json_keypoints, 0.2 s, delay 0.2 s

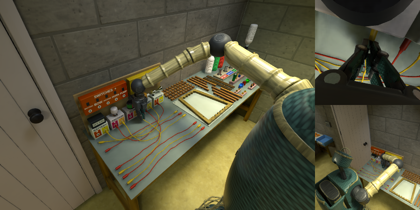R 785 84 42, -1 0 -100, 11 -99 0, 6. Camera 99 458 762, 63 -46 -63, -59 -81 1
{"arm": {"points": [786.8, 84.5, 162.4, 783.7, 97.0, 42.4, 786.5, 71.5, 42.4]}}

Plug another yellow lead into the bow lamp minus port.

{"arm": {"points": [786.0, 83.9, 162.1, 782.3, 102.3, 42.1, 786.3, 65.1, 42.2]}}
